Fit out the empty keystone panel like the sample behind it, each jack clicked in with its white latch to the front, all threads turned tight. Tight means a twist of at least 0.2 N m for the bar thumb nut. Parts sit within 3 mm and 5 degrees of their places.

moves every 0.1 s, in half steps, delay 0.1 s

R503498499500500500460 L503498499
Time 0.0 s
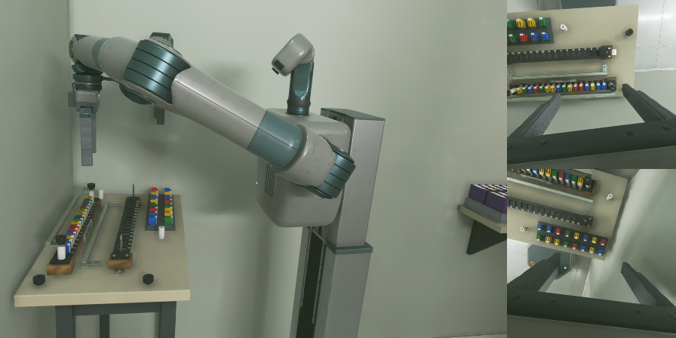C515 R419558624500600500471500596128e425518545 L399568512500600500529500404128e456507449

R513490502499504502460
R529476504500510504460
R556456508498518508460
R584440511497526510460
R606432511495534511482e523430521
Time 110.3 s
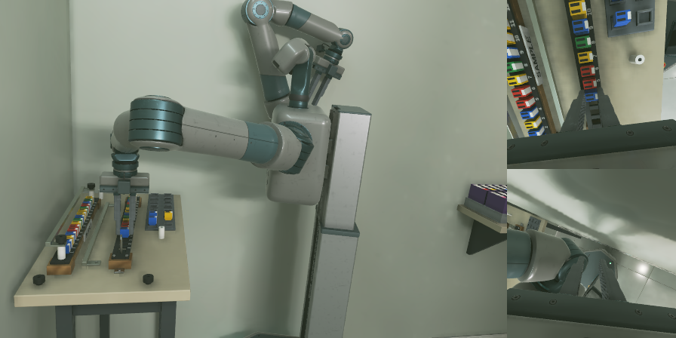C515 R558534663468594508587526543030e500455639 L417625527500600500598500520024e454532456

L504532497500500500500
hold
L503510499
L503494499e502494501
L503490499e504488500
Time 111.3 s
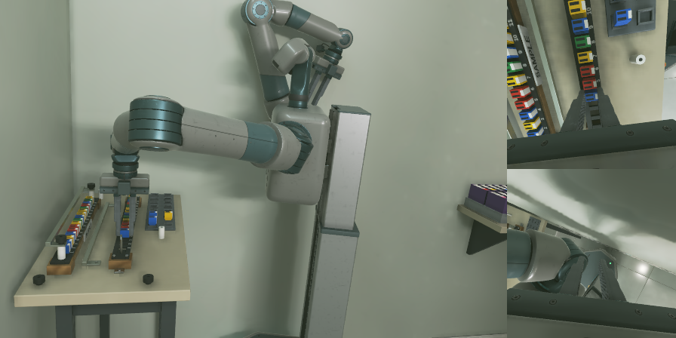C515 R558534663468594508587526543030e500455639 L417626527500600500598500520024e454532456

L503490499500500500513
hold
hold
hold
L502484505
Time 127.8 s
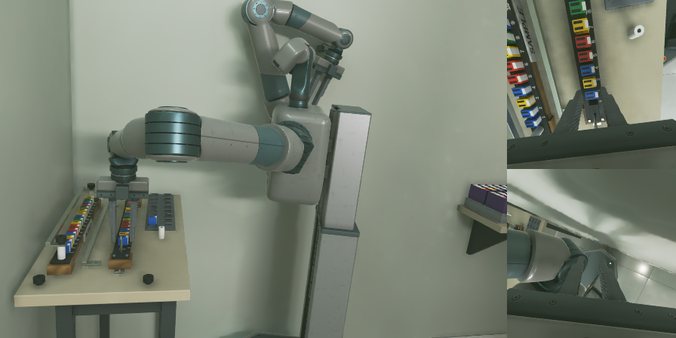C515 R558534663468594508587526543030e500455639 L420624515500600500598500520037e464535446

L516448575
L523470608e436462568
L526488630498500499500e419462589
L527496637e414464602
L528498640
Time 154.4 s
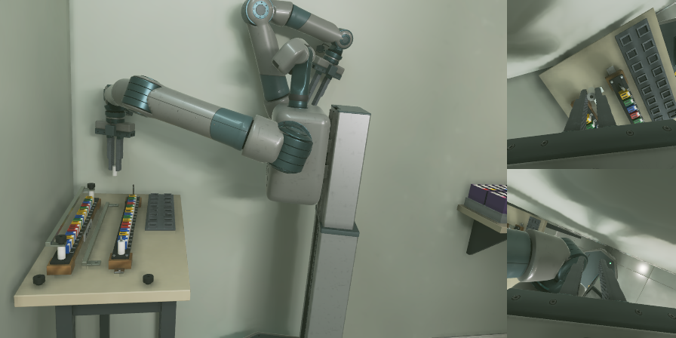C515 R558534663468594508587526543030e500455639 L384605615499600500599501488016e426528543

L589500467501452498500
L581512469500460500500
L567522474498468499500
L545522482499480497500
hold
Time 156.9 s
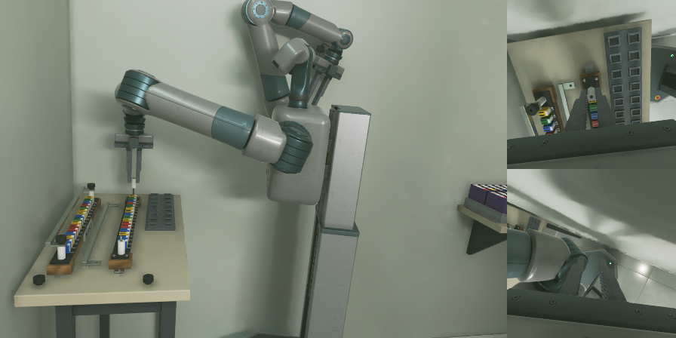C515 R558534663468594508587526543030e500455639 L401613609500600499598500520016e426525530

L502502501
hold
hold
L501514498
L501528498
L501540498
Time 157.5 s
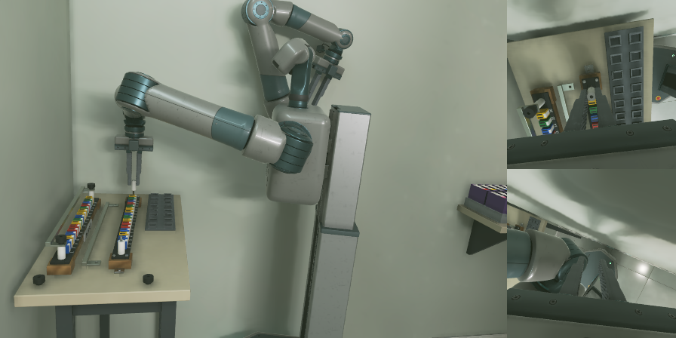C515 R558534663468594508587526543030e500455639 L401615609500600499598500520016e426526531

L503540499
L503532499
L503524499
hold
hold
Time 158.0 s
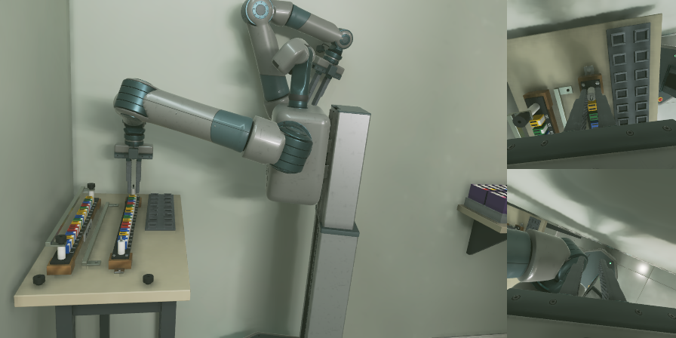C515 R558534663468594508587526543030e500455639 L401622609500600499598500520016e425530531

hold
hold
L503504499500500500516
hold
hold
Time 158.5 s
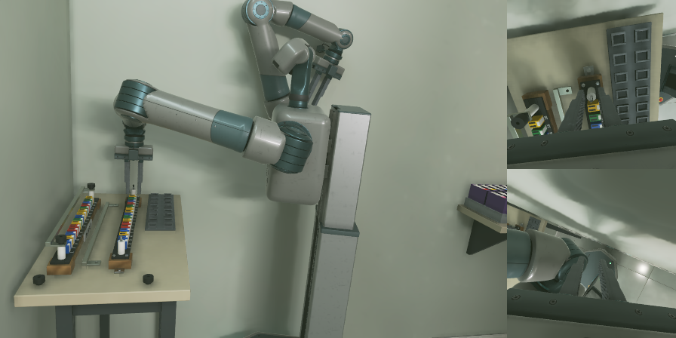C515 R558534663468594508587526543030e500455639 L401623609500600500598500520032e425531531

hold
L501490498500500500495
L501460498e506476496
L500428496e511458492
L497416476e514450473
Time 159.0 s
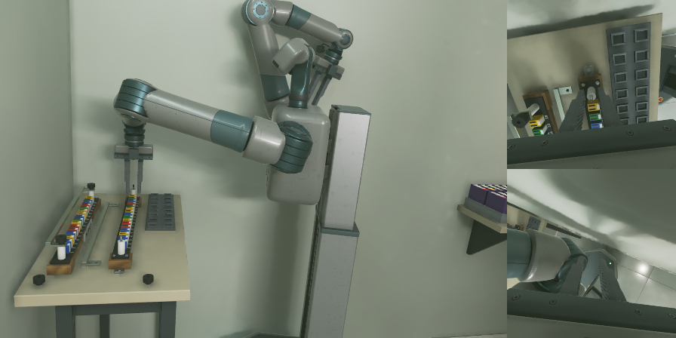C515 R558534663468594508587526543030e500455639 L401621609500600500598500520027e425530531

L494424450
L487450415
L483474388
L478490372
L477496365
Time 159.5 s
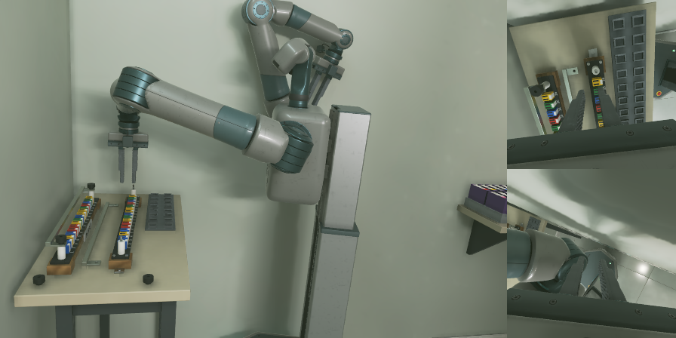C515 R558534664468594508587526543030e500455639 L398609595500600500598500520027e427522520

L477498365e523502388
L479498366
L479498366
L479500366
L479508373
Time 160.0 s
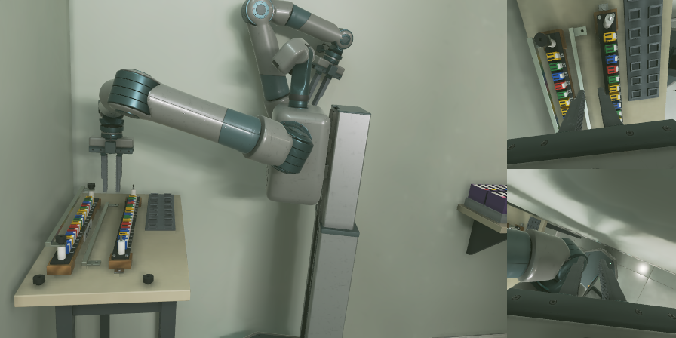C515 R558534663468594508587526543030e500455639 L393609568500600500598500520027e432523497

L483522388500500500500
L488556422e514532451
L494586459
L498600486
L500592500
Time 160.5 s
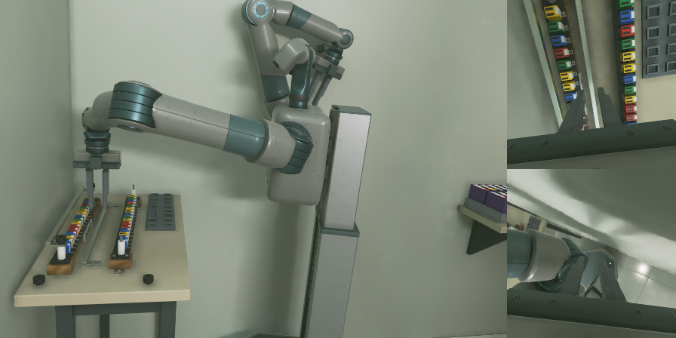C515 R558534663468594508587526543030e500455639 L390619550500600500598500520027e436528482

L502564501
hold
hold
hold
hold
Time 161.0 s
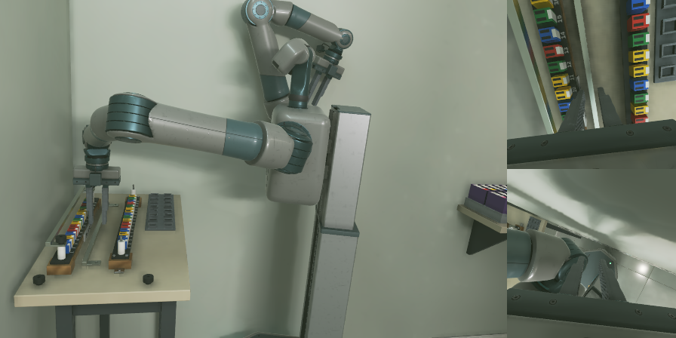C515 R558534663468594508587526543030e500455639 L390629550500600500598500520027e434535483

hold
hold
hold
L501498503
hold
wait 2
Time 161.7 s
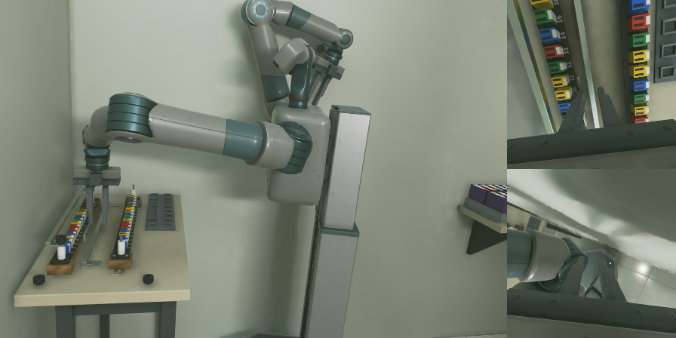C515 R558534663468594508587526543030e500455639 L390629550500600500598500520027e434535483

hold
L504512502
L504524502
L502530501
L502534501500500500473
hold
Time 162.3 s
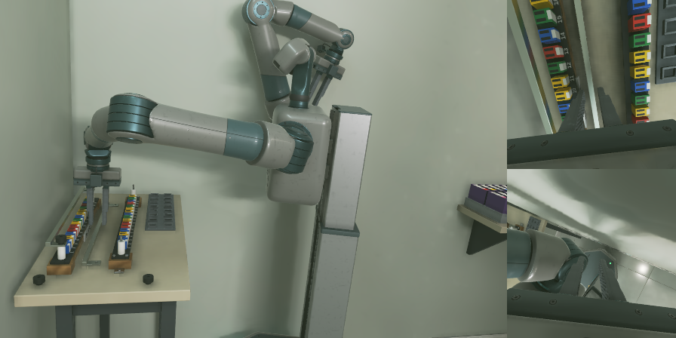C515 R559534663467594508587526543030e500455639 L390630550498600500598502520027e434535483

L506534501
hold
hold
hold
L505504496
L505476496
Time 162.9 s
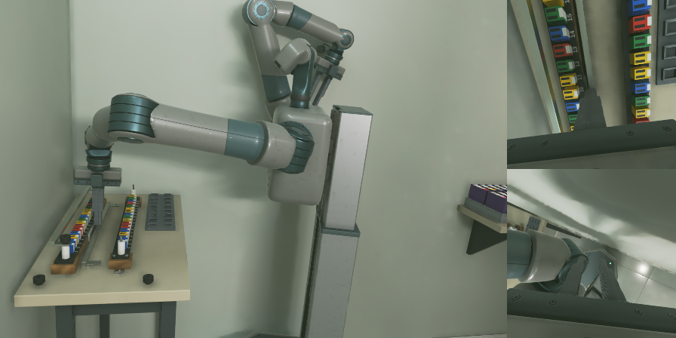C515 R559534663467594508587526543030e499456639 L389630551497600500598503520000e434536483

L506460496500500496500
L505456498501500498527
L508482502e501488503
L508516502
L502528501
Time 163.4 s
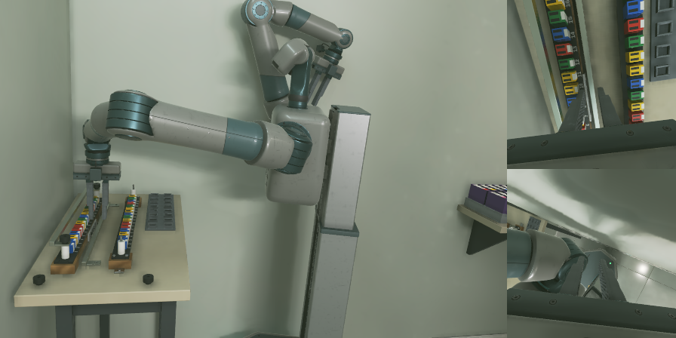C515 R558534663468594508587526543030e500455639 L390625550499600500598501520027e435533482

L500522500
hold
hold
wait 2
L501524498
L501536498
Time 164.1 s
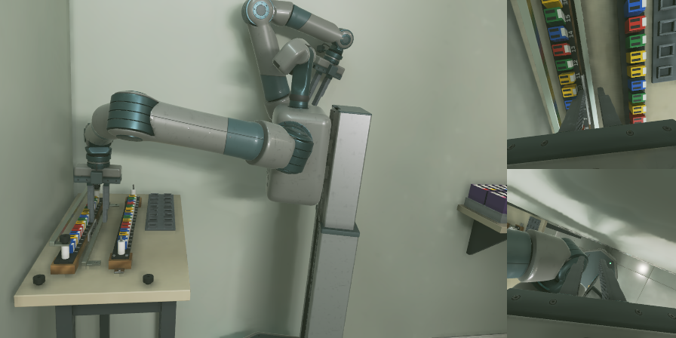C515 R559534663468594508587526543030e500455639 L390628551499600500598501519026e435534483

L501544498
L500550496499500497474
L501550494
hold
hold
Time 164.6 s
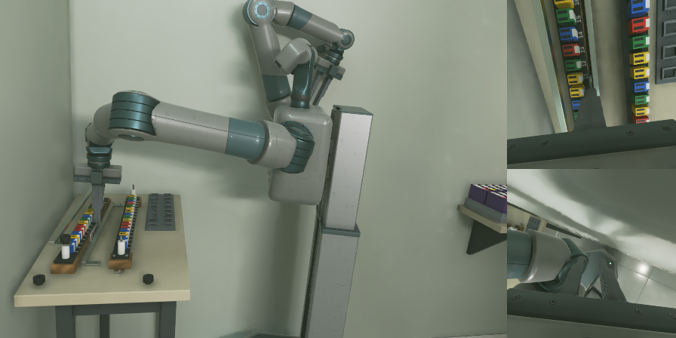C515 R559534663467594508587526543030e499455639 L389628551496600500598503519000e434534483

hold
hold
hold
L510518494499502493500
L512490495499504493500
L518474496499506493500
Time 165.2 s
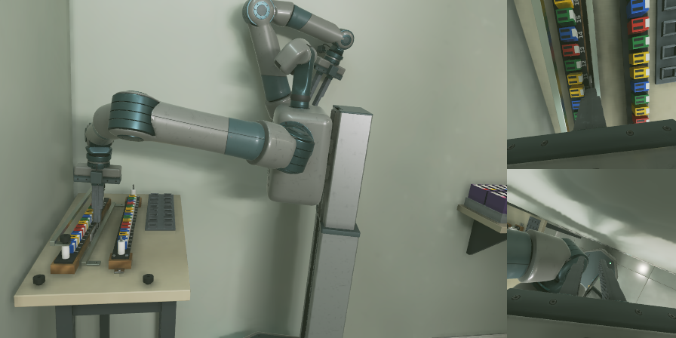C515 R559534663467594508587526543030e499456639 L389628551497600500598503519000e434534483

L526470497500508496527
L524488501
L519518503e497506501
L508530502
hold
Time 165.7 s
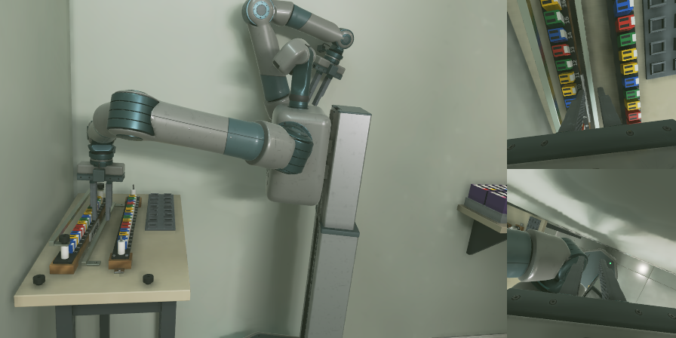C515 R559534663467594508587526543030e500455639 L393627551499600500599501515027e435533482

hold
hold
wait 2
L499524502
L499536502
L499544502
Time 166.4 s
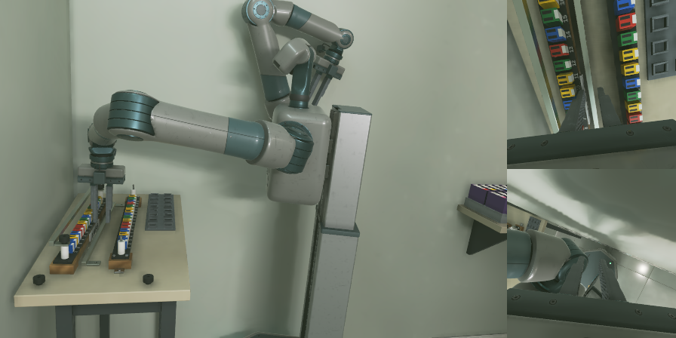C515 R559534663468594508587526543030e500455639 L393628551499600500599501515026e435533482

L499550502501500498474
L499550502500500496500
hold
hold
hold
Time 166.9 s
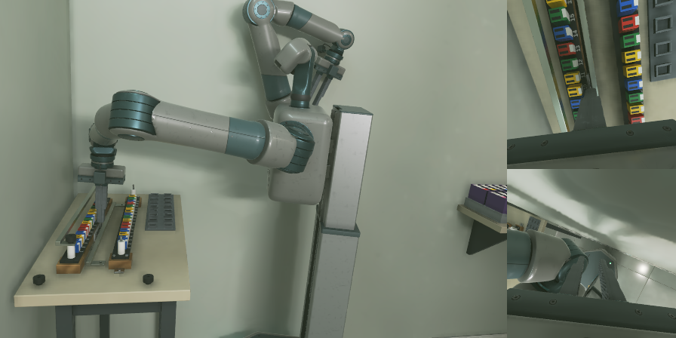C515 R559534663467594508586526543030e499455639 L392628551497600499599503515000e435534483

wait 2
L508518497
L508490497501498494500
L512474499501496494500
L516470499500496496527
L517486502501496498500
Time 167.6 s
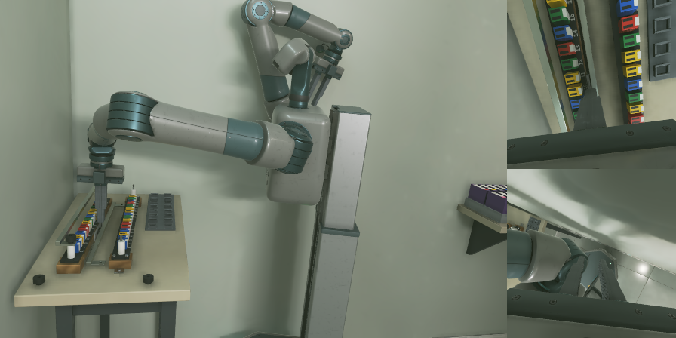C515 R558534663468594508587526543030e499456639 L392628551499600499599501516000e435534482

L514516503
L506530501e493516505
Le494510508
L499510502
hold
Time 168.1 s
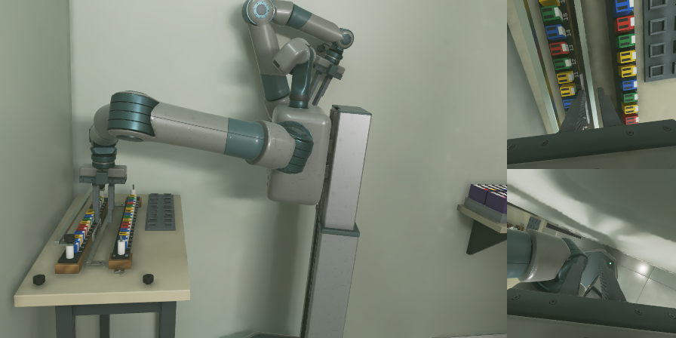C515 R559534663468594508587526543030e500455639 L394628551500600500598500518026e435534482

hold
hold
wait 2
L499524502
L499536502
L499544502
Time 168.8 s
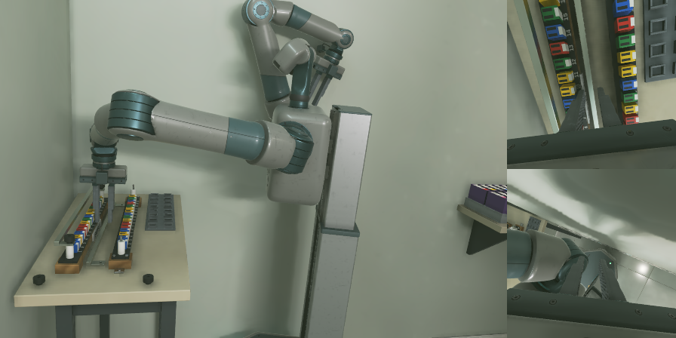C515 R559534663468594508587526543030e500455639 L394628551499600500598501518026e435533482

L500550500501500498474
hold
hold
hold
hold
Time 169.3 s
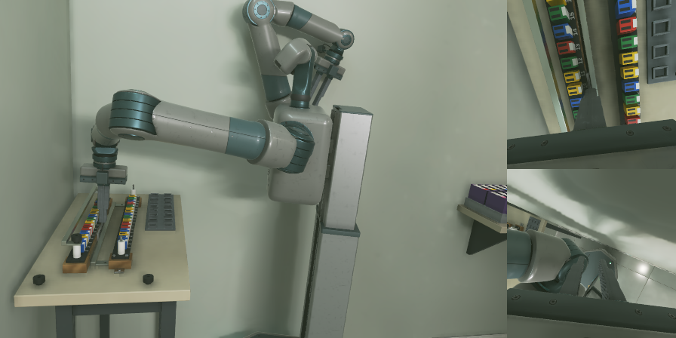C515 R559534663467594508587526543030e499455639 L393628552497600500598503518000e435534482

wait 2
L506526496
L508504497
L511490496499498493500
L514484498500496496527
L516494499
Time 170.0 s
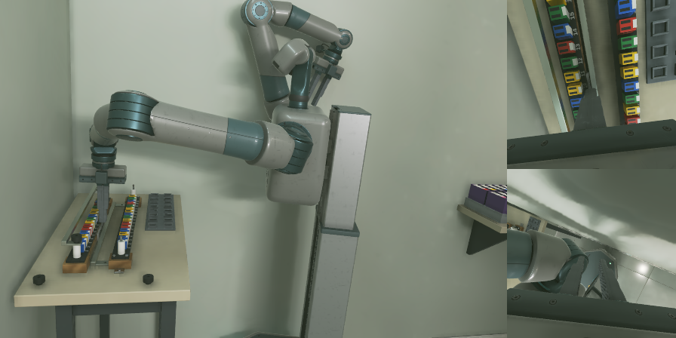C515 R558534663468594508587526543030e499456639 L393628551499600500598501518003e435534482

L511506501
L508516502
hold
hold
hold
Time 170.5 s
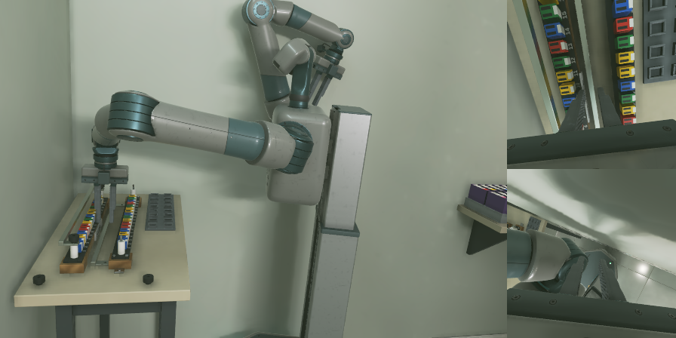C515 R559534663467594508587526543030e500455639 L395628551499600500598501520027e435534481

hold
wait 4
L504498502
L504488502
L507484499e503488499
L513482497e505488496
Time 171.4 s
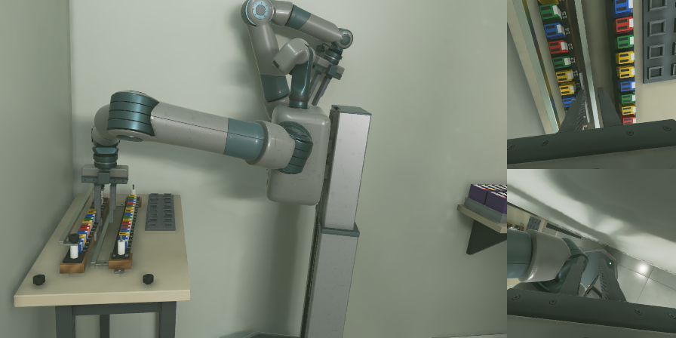C515 R558534663468594508587526543030e500455639 L395627551499600500598501520027e435533481

L522486491e508490488
L529494488e510494485
L523498489
hold
hold
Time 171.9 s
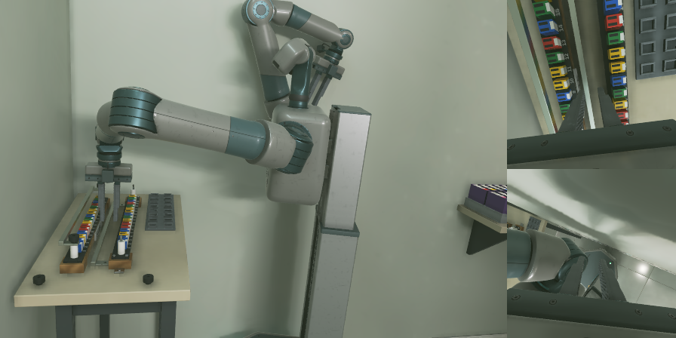C515 R558534663468594508587526543030e500455639 L399626549499600500598501520027e437531479

hold
L504498502
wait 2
L503512499
L504524497501500498500
L503532495
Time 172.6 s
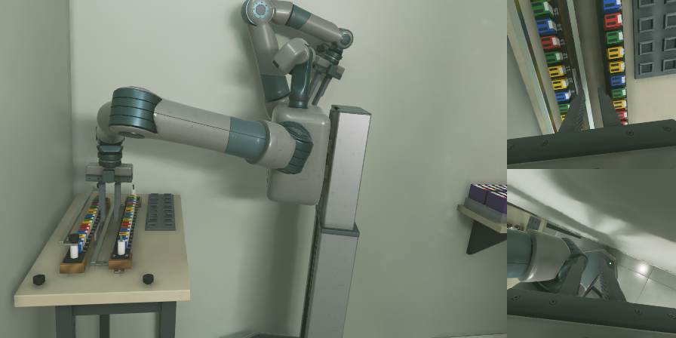C515 R558534663468594508587526543030e500455639 L399626549499600500598501520027e437531478

L500528496
L493520496
L487510498
L479502496
L473498495
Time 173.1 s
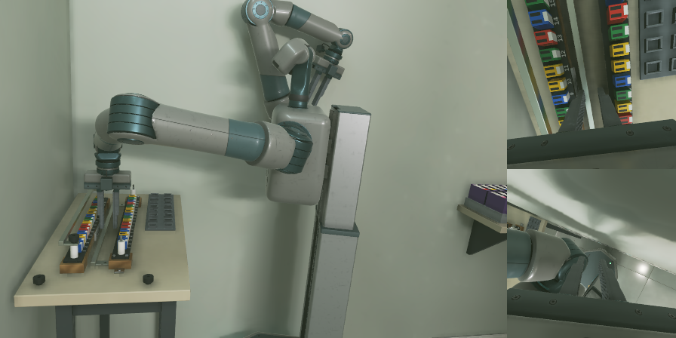C515 R558534663468594508587526543030e500455639 L398631548501600500598499520027e437535478

L467498494
L465498493
L471498494
L479498496
L495498502
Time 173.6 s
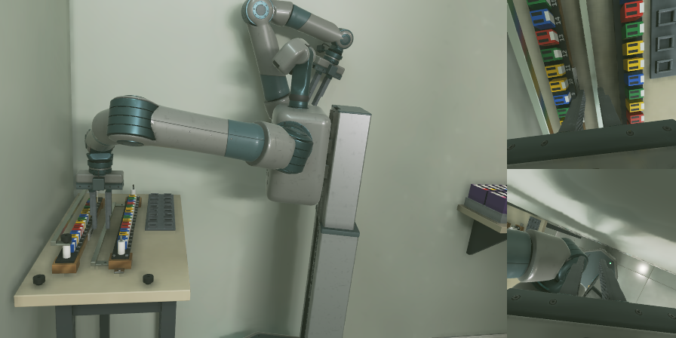C515 R558534663468594508587526543030e500455639 L393631547501600500598499520026e436536480

L506496510
L519496521
L526496529
L524496523
L515498514
